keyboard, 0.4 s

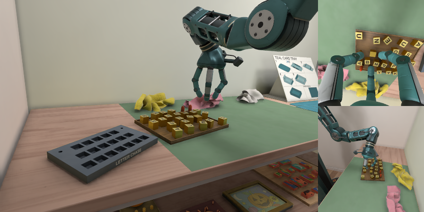R 176 136 680, 0 100 0, -97 0 -26, 42, tips 0 -29 152, 26 15 152, -25 14 153. Camera 248, 1 26 96, 100 -6 0

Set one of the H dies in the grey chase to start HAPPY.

> a14 f44 w6 e4 x13 thumb 0 3 -1 index -4 -3 -1 middle 4 -2 -1
